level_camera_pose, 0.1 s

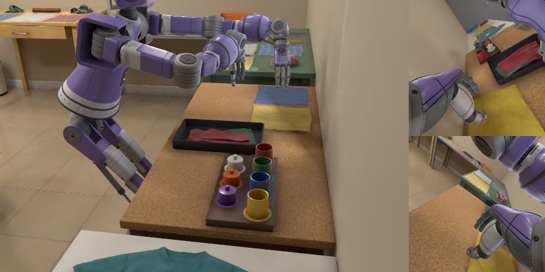R 112 571 1697, 1 100 2, 19 -2 98, 48, tips 15 16 124, 21 78 125, 4 78 125, -13 79 122. L 288 571 1658, 0 100 -3, 1 3 100, 48, tips 15 -15 124, 21 -78 125, 4 -79 125, -13 -79 122. Base. Camera 1541, -1 44 90, 100 2 0
R528643674501600502519498598048t500500500i500500500m500500500r500500500 L572643664500600497501503600048t500500500i500500500m500500500r500500500 B500500500

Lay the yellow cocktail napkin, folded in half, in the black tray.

Rt500499500 L573643664500600497501503600049t500501500m500501500 B528504500
